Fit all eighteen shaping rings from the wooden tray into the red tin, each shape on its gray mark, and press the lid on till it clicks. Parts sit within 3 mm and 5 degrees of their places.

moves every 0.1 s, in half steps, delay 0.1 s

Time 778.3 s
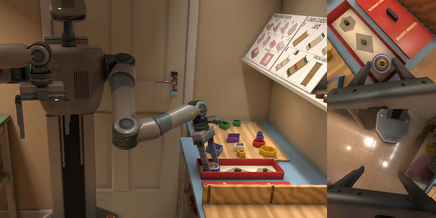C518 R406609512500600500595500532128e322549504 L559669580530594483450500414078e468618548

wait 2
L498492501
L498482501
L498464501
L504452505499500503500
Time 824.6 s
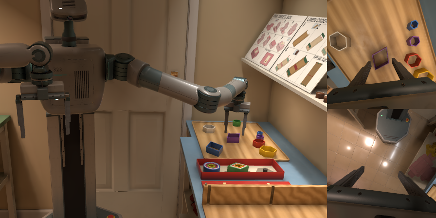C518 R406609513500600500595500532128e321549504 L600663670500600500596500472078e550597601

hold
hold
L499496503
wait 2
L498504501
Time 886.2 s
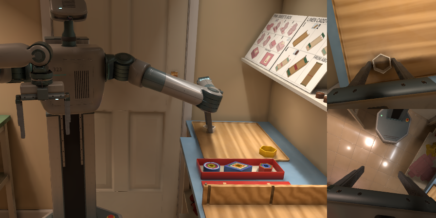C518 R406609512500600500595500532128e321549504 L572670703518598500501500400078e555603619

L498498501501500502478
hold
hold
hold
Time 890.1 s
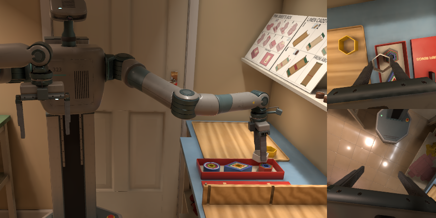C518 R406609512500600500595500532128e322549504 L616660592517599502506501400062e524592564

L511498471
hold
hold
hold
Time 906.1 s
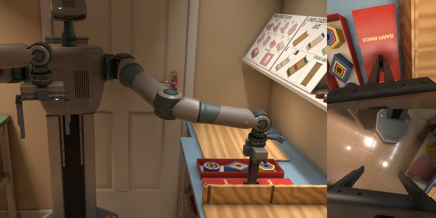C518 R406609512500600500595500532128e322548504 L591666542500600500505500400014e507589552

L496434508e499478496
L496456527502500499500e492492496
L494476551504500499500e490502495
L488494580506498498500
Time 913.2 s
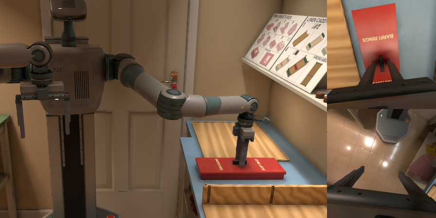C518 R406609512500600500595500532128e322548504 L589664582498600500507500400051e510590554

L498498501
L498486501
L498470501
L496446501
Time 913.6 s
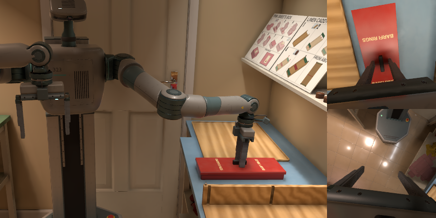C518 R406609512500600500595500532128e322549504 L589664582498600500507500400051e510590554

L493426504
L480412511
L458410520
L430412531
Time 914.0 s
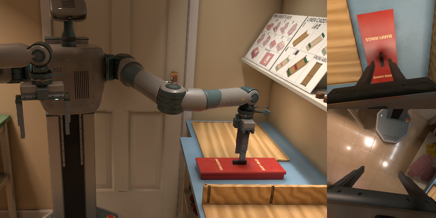C518 R406609512500600500595500532128e322549504 L588653583498600500507500400051e510583553

L406424542
L401446545
L409470543
L433488533
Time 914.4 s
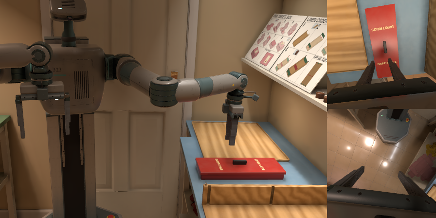C518 R406609512500600500595500532128e322549504 L575640589499600499507500400051e502576548

L458498520
L480500511
hold
hold
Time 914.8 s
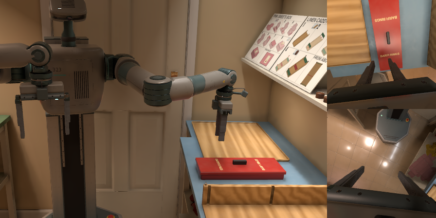C518 R406609512500600500595500532128e322549504 L566639592498600500507500400051e497576546

hold
hold
hold
hold
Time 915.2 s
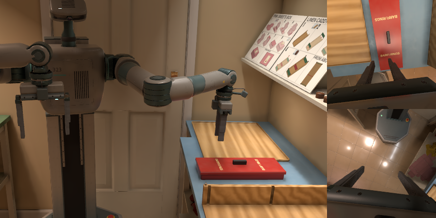C518 R406609512500600500595500532128e322549504 L566639593498600500507500400051e497576546

hold
hold
hold
hold
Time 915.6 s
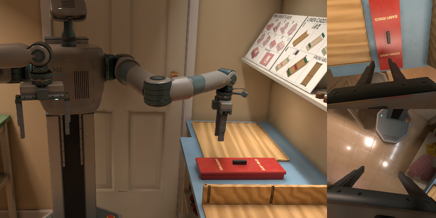C518 R406609512500600500595500532128e322549504 L566639593498600500507500400051e497576546

done
